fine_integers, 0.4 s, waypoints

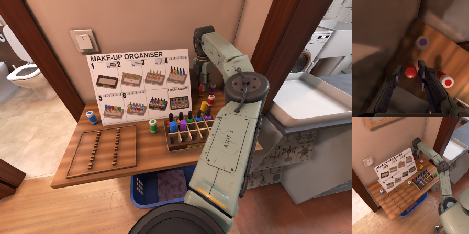R 904 -133 73, 9 -11 -99, -74 -67 0, 36. Base. Camera 238 1 476, 72 1 -70, 1 -100 0
90413,-13278,7337,28113,-12456,1941,3649,0,0,0

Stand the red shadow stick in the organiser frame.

90428,-13306,6975,28123,-12466,1931,1556,-13,5,0
